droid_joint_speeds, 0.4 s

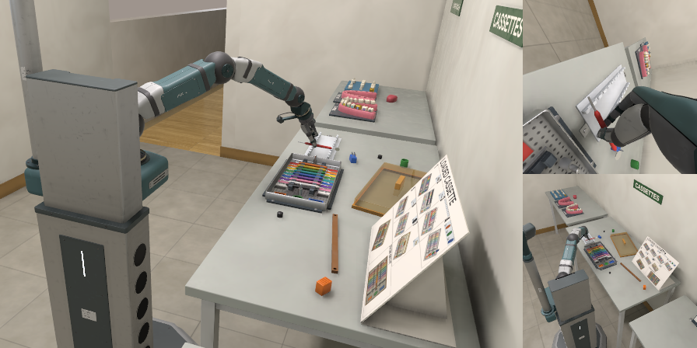R joints 35 60 56 23 -46, 689 -453 69, -8 -47 -88, 100 0 -9, 0, tips 15 35 124, 16 55 126, 7 45 63. Torso joints 616. Base. Camera -962 -670 656, 88 23 -41, 28 -96 7

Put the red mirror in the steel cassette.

[0.00, 0.03, -0.04, 0.02, 0.00, 1.00, 0.000, 0.000, 0.000, 0.000, 0.000, 0.000, 0.000, 0.000, 0.000, 0.000, -0.195, 0.000, -0.011]
